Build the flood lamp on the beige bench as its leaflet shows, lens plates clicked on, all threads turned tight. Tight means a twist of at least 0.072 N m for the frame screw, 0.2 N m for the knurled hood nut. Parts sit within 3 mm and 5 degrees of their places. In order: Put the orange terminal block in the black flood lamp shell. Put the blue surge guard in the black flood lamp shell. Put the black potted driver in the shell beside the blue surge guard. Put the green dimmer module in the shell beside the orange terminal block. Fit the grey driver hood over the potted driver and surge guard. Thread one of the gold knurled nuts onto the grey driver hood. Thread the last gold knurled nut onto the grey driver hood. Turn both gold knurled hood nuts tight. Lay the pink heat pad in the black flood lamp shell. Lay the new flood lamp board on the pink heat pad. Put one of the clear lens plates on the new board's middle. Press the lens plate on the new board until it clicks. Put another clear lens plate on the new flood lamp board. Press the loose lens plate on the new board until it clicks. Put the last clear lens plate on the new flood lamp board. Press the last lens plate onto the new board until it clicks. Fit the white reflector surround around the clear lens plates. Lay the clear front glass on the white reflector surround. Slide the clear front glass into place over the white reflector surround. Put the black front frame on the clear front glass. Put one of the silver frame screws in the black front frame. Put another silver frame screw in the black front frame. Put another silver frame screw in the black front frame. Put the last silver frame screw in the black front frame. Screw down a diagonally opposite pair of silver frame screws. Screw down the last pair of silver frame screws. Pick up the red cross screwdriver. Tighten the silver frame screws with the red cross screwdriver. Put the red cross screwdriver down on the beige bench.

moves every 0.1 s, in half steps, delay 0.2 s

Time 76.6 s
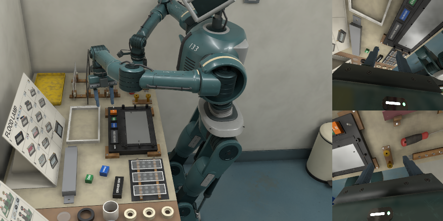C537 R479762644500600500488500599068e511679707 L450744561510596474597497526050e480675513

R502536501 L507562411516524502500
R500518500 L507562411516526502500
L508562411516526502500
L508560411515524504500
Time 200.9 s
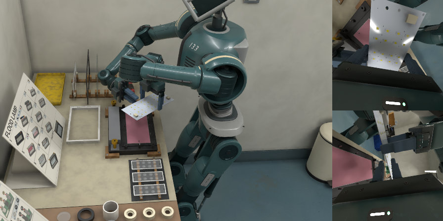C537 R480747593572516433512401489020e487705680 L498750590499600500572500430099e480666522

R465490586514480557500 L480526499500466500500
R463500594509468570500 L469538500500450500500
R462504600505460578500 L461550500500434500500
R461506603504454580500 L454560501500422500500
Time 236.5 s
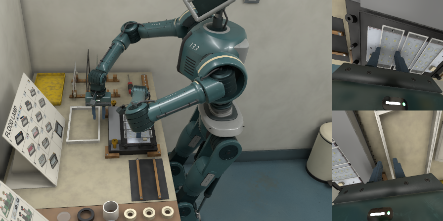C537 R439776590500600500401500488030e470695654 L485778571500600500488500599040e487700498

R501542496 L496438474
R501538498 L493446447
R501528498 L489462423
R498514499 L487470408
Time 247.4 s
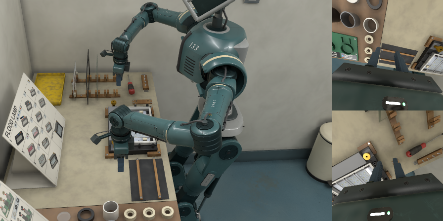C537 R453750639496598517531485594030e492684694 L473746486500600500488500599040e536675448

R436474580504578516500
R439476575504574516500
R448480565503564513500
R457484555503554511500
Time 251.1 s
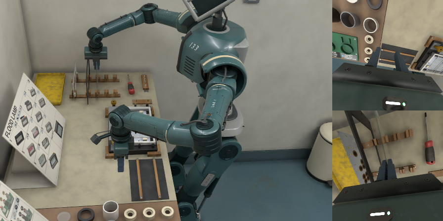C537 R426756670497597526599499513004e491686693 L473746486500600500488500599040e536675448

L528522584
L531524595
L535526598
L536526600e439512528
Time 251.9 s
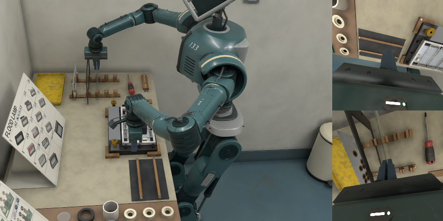C537 R426756670497597526599499513004e491686693 L486755523500600500488500599000e515680457

L534526600
L534524600
L534526600e434538586
L532530593e444538587
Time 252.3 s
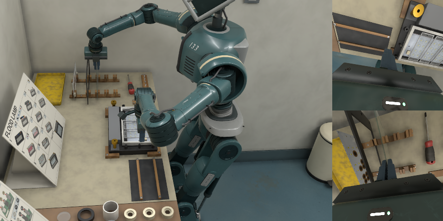C537 R426756670497597526599499513004e491686693 L492760542500600500488500599000e500688471

L527536581
L516540550
L507538520
L501524502
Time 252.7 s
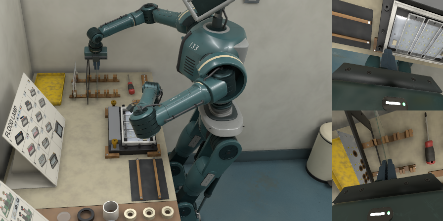C537 R426756670497597525599499513004e491686693 L498767560500600500488500599000e491696487

L500510500
L500502500
hold
hold
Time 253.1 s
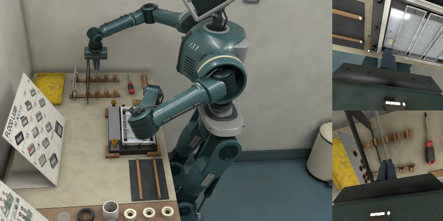C537 R426756670497597525599499513004e491686693 L498771561500600500488500599000e492698488

L500510500
L502522501
L502528501
L502528501
L504520499
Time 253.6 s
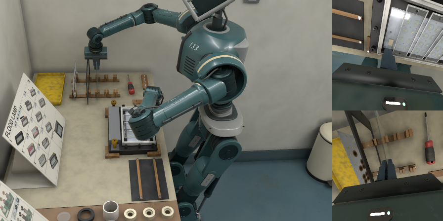C537 R426756670497597525599499513004e491686693 L499774561500600500488500599000e492700488

L506508500502500501500
L506502502
L508500502
L506500502
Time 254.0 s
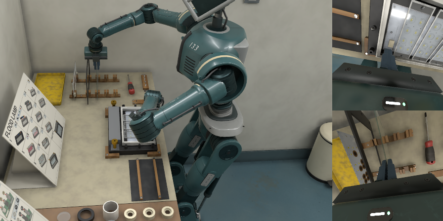C537 R426756670497597525599499513004e491686693 L499777561500600501488499599000e493702488

hold
hold
L498482499
L491462494501500498532
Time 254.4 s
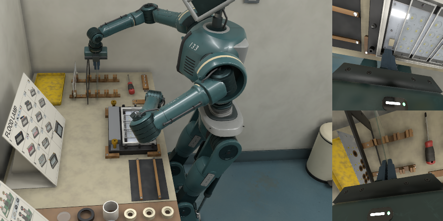C537 R426756670497597526599499513004e491686693 L500777561500600501488499599000e493702488

L484444475e499454473
L478440451
L470448424
L467462405
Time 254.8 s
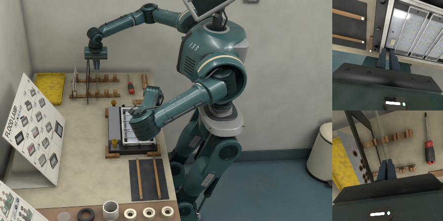C537 R426756670497597525599499513004e491686693 L497767556500600501488499599019e494694482

L465470396
R500496500 L465470396
R500482500 L463470395
R500462500 L463470395e573458442
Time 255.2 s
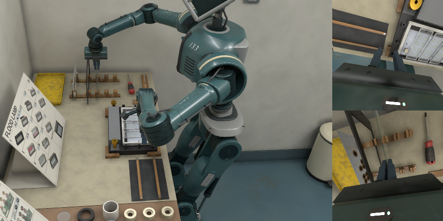C537 R426756670497597525599499513004e491686693 L490760536500600501488499599032e507685464

R500446500 L463470393
R500442500 L465470396
R500446500 L463472395
R501454498 L463472395
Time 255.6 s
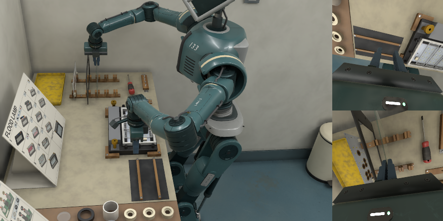C537 R426747670497597525599499513004e492683694 L482754514500600501488499599032e523678453

R501472498 L464470398
R500488500 L467472405498502501500
L474478425
L483486446
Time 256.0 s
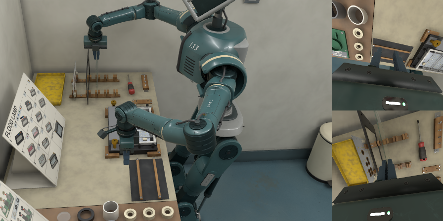C537 R426741670497597526599499513004e492681695 L474747491500600501489499599032e534676448

L491494473
L496498491
L500500500
hold
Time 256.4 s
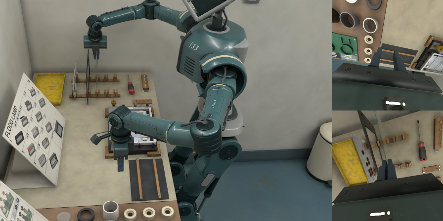C537 R426741670497597526599499513004e492681695 L472746486500600500489500599032e536675448

hold
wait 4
B496500500
B486501500
L502500499 B471501500
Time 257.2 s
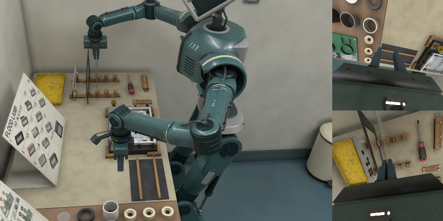C537 R426741670497597526599499513004e492681695 L473746486500600500489500599032e537675448

B457502499
B446503499
R504496501499500502500 B440503499
R501496498 B438503499
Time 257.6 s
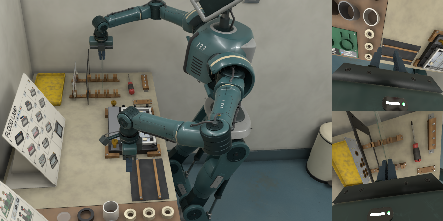C537 R439742672498597526599499513004e508681696 L485746487500600500489500599032e552675449

B441503499
B449503500
B461502500
R498500499 B476501500
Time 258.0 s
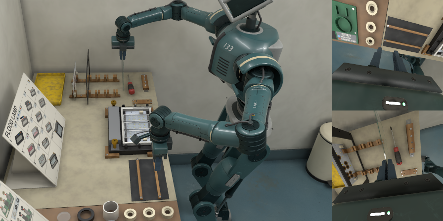C537 R464741674497597525599500512004e533681698 L511746489500600500489500599032e577675451

B491500500
hold
hold
hold
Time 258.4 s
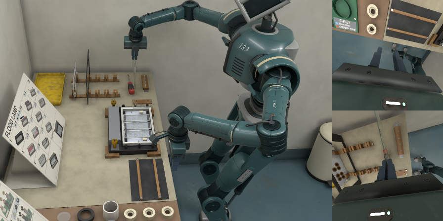C537 R473741674497597525599500513004e540681698 L520746489499600500489500599032e583675451

hold
hold
hold
R502478494499494502500
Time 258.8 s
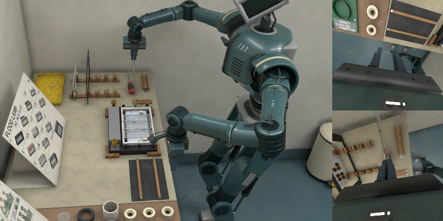C537 R473741674497597525599500513004e539681698 L519746489500600500489500599032e583675451

R505454489499486502500
R508426477500476506500
R510416468502464509500
R514426452507448512500
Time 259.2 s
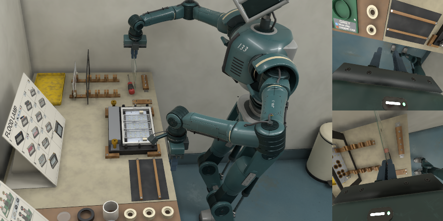C537 R473736673494597525598501519004e541679700 L519746489500600500489500599032e583675451

R519450443512436516500
R520480437518432519500
R518498437520432520500e515496512
R519514435522432520500
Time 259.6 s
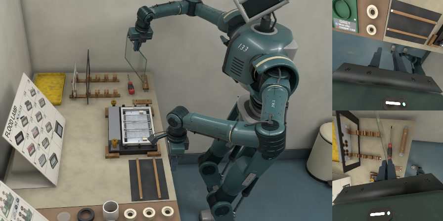C537 R476723663474594524583508556004e544676703 L519746489500600500489500599032e583675451

R519518435522432520500
R521522433522432520500
R521522433522432520500
R524522432524432521500
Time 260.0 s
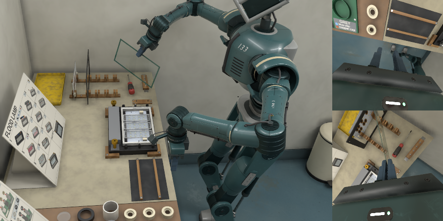C537 R481726649449584519544506589004e547678704 L519746489500600500489500599032e583675451

R524520430527434522500
R524520430531438523500e487516488
R525520428537442526500e473516478
R526520430541446531500e464522470
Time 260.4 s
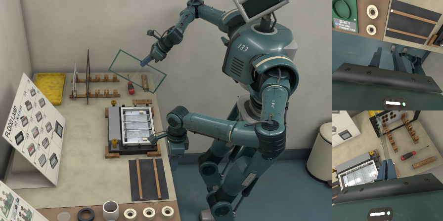C537 R486730635431572504497492600004e546681704 L519746489500600500489500599032e583675451

R526520430543452532500
R526518432547456535500
R523518434550462538500
R525516434551464542500
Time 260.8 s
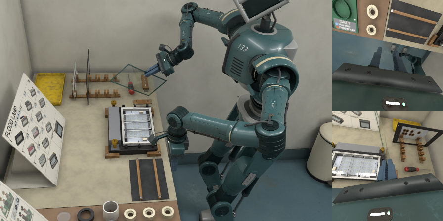C537 R492736619416553493465455582004e538688696 L519746489500600500489500599032e583675451

R525516434551466542500e450540423
R526516432551466542500
R526516432551466542500e477550436
R528522433551466544500e498564452
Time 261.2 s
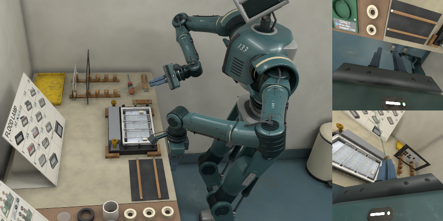C537 R496739607406532487466423553004e527696681 L519746489500600500489500599032e583675451

R530534433551468542500e513574464
R528556439546470539500e523574469
R522576448537476532500e530572473
R514592469524484521500e533566477
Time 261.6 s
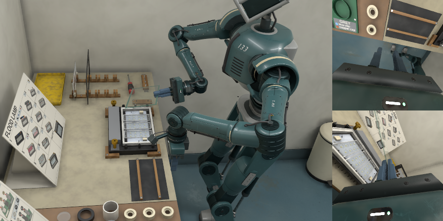C537 R502745593405511471484402515004e529710672 L519746489500600500489500599032e583675451

R505594487510494509500e529554476
R502578501e520538480
R499552502
R499528502
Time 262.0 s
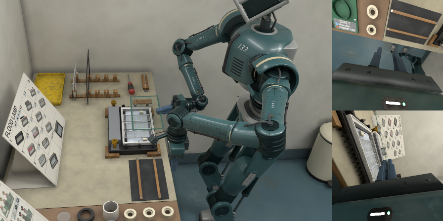C537 R505764587407504463496400500004e535722667 L519746489500600500489500599032e583675451

R500510500
hold
hold
hold
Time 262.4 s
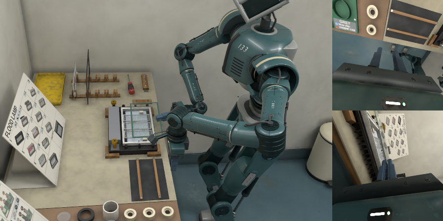C537 R505769587407504463496400500004e536724666 L519746489500600500489500599032e583675451

hold
R498498499501500504500
R498496501
hold
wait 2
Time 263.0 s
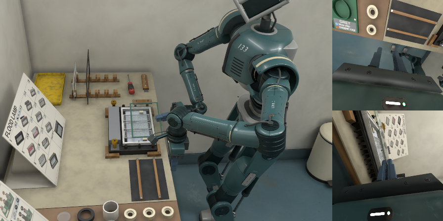C537 R505769587407503463497400499004e536723666 L519746489500600500489500599032e583675451

R501500498
R499504496
R500508494
R502508494498498501500
R502508494
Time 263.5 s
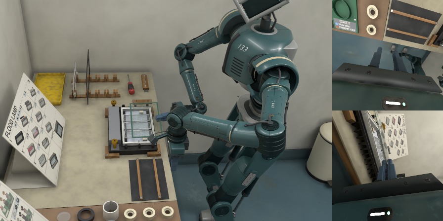C537 R504770587407503463497400499004e536724665 L519746489500600500489500599032e583675451

R502510494
R501510496
R501508498
R500508500
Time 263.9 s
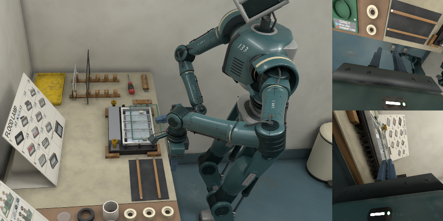C537 R505772586407503462496400500004e537726664 L519746489500600500489500599032e583675451

R500508500
R500508500
R500508500
R500508500
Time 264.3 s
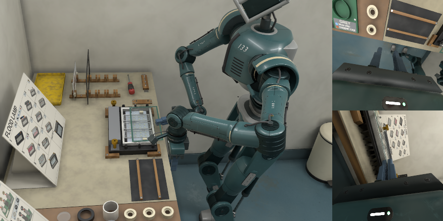C537 R505774586407503462496400500004e537726663 L519746489500600500489500599032e583675451

R500498500499500502500
hold
hold
hold
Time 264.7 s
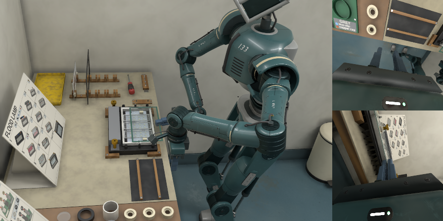C537 R505775586407502462498400500004e537727663 L519746489500600500489500599032e583675451

hold
hold
R500500500500500500510
R500500500500500500508
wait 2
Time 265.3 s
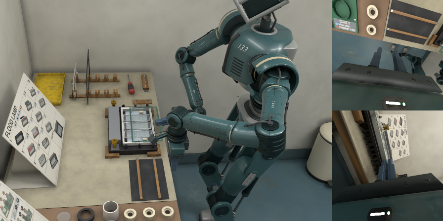C537 R504774585407503462497400500012e537727663 L519746489500600500489500599032e583675451

hold
R512500501
R528500503
R539496502
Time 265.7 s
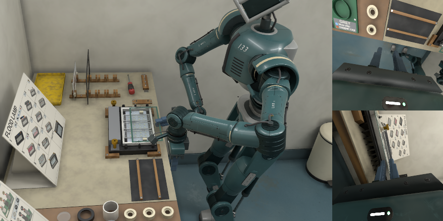C537 R505774586407502462497400500012e538727663 L519746489500600500489500599032e583675451

R538488497
R521482491
R501482490
R482488489
